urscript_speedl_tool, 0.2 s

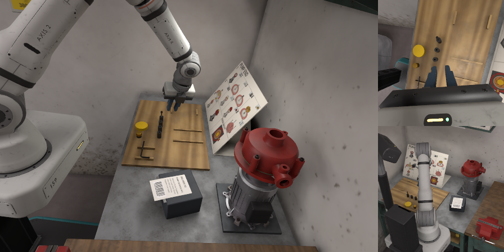R -16 485 799, -21 94 28, 95 12 30, 19. Base. Camera 637, 6 58 81, 99 -11 0

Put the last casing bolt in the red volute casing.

speedl(in_tool([0.151, -0.023, 0.154, 0.04, 0.15, -0.67]), a=5)
rq_move(210)
set_base([0.000, 0.000, 0.00])
